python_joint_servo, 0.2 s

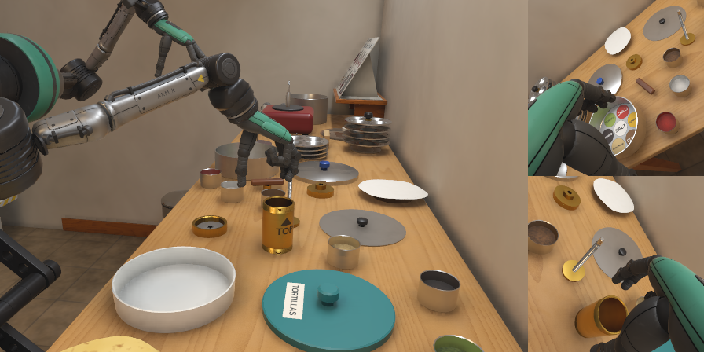R joints 90 6 -68 64 62 -70 18, 627 87 140, -1 -1 -100, 81 59 -1, 80, tips 15 -1 124, 24 94 126, 6 94 125, -10 40 66, -22 39 59. L joints -34 77 86 120 92 -98 18, 358 426 296, 0 0 -100, -100 0 0, 96, tips 15 12 123, 21 -106 124, 4 -106 125, -13 -107 122, -28 -104 102. Torso joints 233. Base. Camera 712 -647 384, -11 94 -31, 99 12 2
right.servo_j([1.562, 0.111, -1.181, 1.116, 1.076, -1.226, 0.315])
right.gripper.move(0.080)
right.move_thumb(0.015, -0.001, 0.124)
right.move_index(0.024, 0.094, 0.126)
right.move_middle(0.006, 0.094, 0.125)
right.move_ring(-0.010, 0.040, 0.066)
right.move_little(-0.022, 0.039, 0.059)
left.servo_j([-0.585, 1.349, 1.508, 2.102, 1.601, -1.709, 0.311])
left.gripper.move(0.096)
left.move_thumb(0.015, 0.012, 0.123)
left.move_index(0.021, -0.106, 0.124)
left.move_middle(0.004, -0.106, 0.125)
left.move_ring(-0.013, -0.107, 0.122)
left.move_little(-0.028, -0.104, 0.102)
torso.move(0.233)
base.move(0.000, 0.000, 0.000)

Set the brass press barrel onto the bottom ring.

right.servo_j([1.578, 0.075, -1.163, 0.993, 1.093, -1.197, 0.228])
right.move_middle(0.006, 0.095, 0.125)
right.move_little(-0.021, 0.039, 0.059)
